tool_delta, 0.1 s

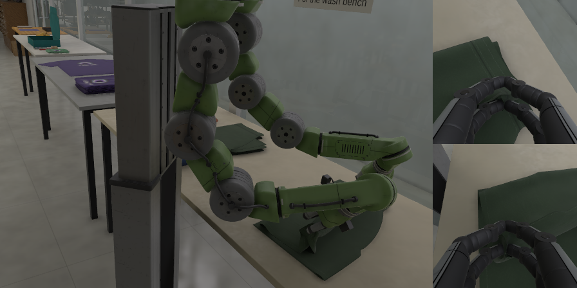R 295 564 861, -28 74 61, 89 -5 46, 0, tips 18 -4 146, 18 5 147, -18 8 145, -18 -7 145. L 554 585 1137, 8 78 62, 98 -19 11, 0, tips 18 4 147, 18 -5 147, -18 -8 145, -18 7 144. Base. Camera 1459, 2 38 93, 100 -6 0

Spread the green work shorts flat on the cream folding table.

R496500500501501501500t500533475i500454460m500457466r500541467 L498501501501500501500t500466475i500547459m500543467r500459468 B500500500
